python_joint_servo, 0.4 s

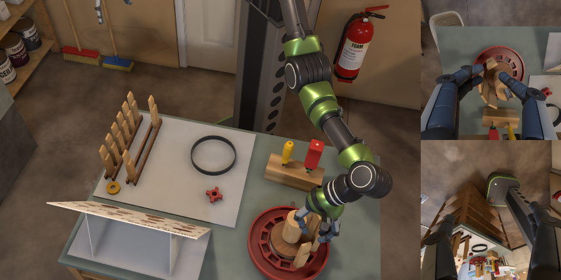R joints 40 0 114 36 -102 144, 389 -378 231, -19 25 -95, -96 -27 12, 126, tips 0 -75 146, 12 74 147, -12 74 147. L joints 74 45 50 41 -107 58, 341 809 253, 18 14 -97, 63 -78 0, 26, tips 0 22 146, 12 -21 147, -12 -21 147. Torso joints 837. Base. Camera 802 1046 1233, -32 -51 -80, -85 52 0
right.servo_j([0.690, 0.002, 1.996, 0.634, -1.786, 2.508])
right.gripper.move(0.126)
right.move_thumb(0.000, -0.075, 0.146)
right.move_index(0.012, 0.074, 0.147)
right.move_middle(-0.012, 0.074, 0.147)
left.servo_j([1.289, 0.779, 0.881, 0.712, -1.866, 1.018])
left.gripper.move(0.026)
left.move_thumb(0.000, 0.022, 0.146)
left.move_index(0.012, -0.021, 0.147)
left.move_middle(-0.012, -0.021, 0.147)
torso.move(0.837)
base.move(0.000, 0.000, 0.000)

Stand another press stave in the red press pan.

right.servo_j([0.693, 0.001, 1.998, 0.636, -1.788, 2.506])
left.servo_j([1.042, 0.761, 1.065, 0.466, -1.872, 0.832])
